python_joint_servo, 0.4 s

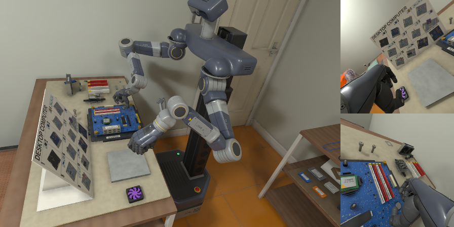R joints 23 82 -108 107 54 -105 142, 422 -135 63, 0 0 -100, 58 -82 0, 23, tips 17 20 107, 16 74 107, 6 43 74, -9 40 66, -21 40 60. L joints 82 55 -62 116 55 -91 13, 433 349 182, 0 0 -100, -100 1 0, 10, tips 18 -29 107, 17 -64 108, 6 -44 74, -10 -40 66, -22 -39 59. Torso joints 541. Base. Camera 617 903 797, -37 -73 -58, -92 36 14
right.servo_j([0.396, 1.423, -1.892, 1.859, 0.938, -1.826, 2.476])
right.gripper.move(0.023)
right.move_thumb(0.017, 0.020, 0.107)
right.move_index(0.016, 0.074, 0.107)
right.move_middle(0.006, 0.043, 0.074)
right.move_ring(-0.009, 0.040, 0.066)
right.move_little(-0.021, 0.040, 0.060)
left.servo_j([1.424, 0.961, -1.075, 2.028, 0.955, -1.587, 0.227])
left.gripper.move(0.010)
left.move_thumb(0.018, -0.029, 0.107)
left.move_index(0.017, -0.064, 0.108)
left.move_middle(0.006, -0.044, 0.074)
left.move_ring(-0.010, -0.040, 0.066)
left.move_little(-0.022, -0.039, 0.059)
torso.move(0.541)
base.move(0.000, 0.000, 0.000)

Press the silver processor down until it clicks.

right.servo_j([0.030, 1.549, -1.878, 1.268, 1.355, -1.847, 2.675])
right.gripper.move(0.027)
right.move_thumb(0.016, 0.017, 0.106)
right.move_index(0.016, 0.076, 0.107)
left.servo_j([1.426, 0.959, -1.077, 2.030, 0.953, -1.587, 0.226])
left.move_little(-0.021, -0.039, 0.059)
